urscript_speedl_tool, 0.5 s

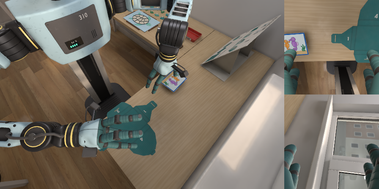R -19 349 77, 99 12 4, 12 -99 6, 112, tips 19 -66 131, 19 66 131, -19 66 131, -19 -66 131. L 86 446 325, 0 100 0, -75 0 -66, 112, tips 19 66 131, 19 -66 131, -19 -66 131, -19 66 131. Base. Camera 694, 0 87 49, 100 0 0

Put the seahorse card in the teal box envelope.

speedl(in_tool([-0.054, -0.367, -0.112, 1.39, -0.50, 0.90]), a=5) # right
rq_move(0) # right
set_thumb([0.000, 0.000, 0.000]) # right
set_index([0.000, 0.000, 0.000]) # right
set_middle([0.000, 0.000, 0.000]) # right
set_ring([0.000, 0.000, 0.000]) # right
speedl(in_tool([0.000, 0.000, 0.000, 0.00, 0.00, 0.00]), a=5) # left
rq_move(0) # left
set_thumb([0.000, 0.000, 0.000]) # left
set_index([0.000, 0.000, 0.000]) # left
set_middle([0.000, 0.000, 0.000]) # left
set_ring([0.000, 0.000, 0.000]) # left
set_base([0.000, 0.000, 0.000])
